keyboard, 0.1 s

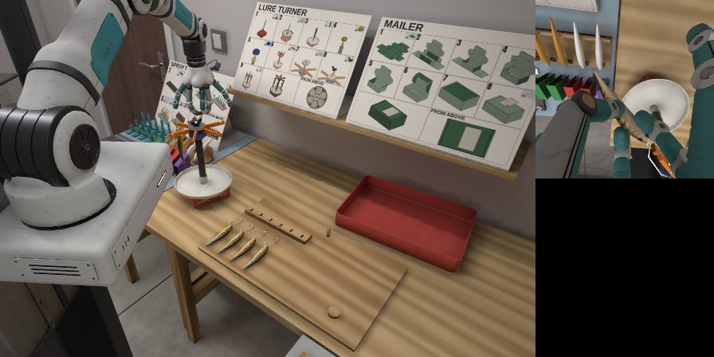R -225 493 1157, 0 100 0, 6 0 -100, 21, tips 0 -13 144, 93 -30 143, 13 13 146, -17 17 146, -93 -30 143. Base. Camera 1561, 0 56 83, 100 1 0

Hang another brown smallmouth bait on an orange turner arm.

> a2 f2 w1 q1 x15
